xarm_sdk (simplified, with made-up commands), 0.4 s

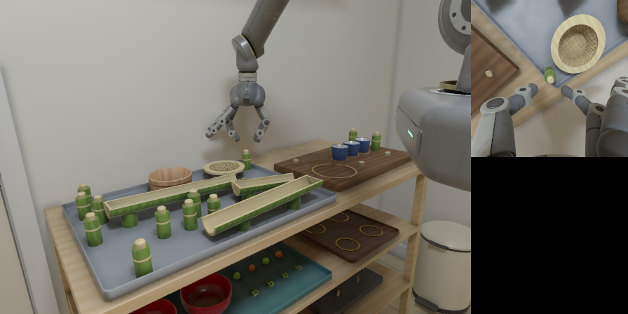R 553 -458 122, 6 -6 -100, 97 23 4, 44, tips 0 -35 176, 30 121 160, 0 33 178, -30 124 157. Base. Camera 240 514 355, 33 -90 -29, -94 -33 -4
arm.set_servo_cartesian([553.0, -458.0, 122.5, 177.4, 3.9, 103.0])
arm.set_gripper_position(246)
arm.move_thumb(0.0, -34.6, 175.6)
arm.move_index(30.3, 121.2, 160.1)
arm.move_middle(0.0, 32.8, 177.8)
arm.move_ring(-30.3, 124.5, 157.3)
base.move(0.0, 0.0, 0.0)

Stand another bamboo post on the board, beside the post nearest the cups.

arm.set_servo_cartesian([557.3, -457.6, 108.1, 176.7, 4.0, 103.8])
arm.set_gripper_position(247)
arm.move_thumb(0.0, -34.7, 175.6)
arm.move_index(30.3, 125.5, 155.9)
arm.move_middle(0.0, 32.8, 177.7)
arm.move_ring(-30.3, 124.4, 157.4)
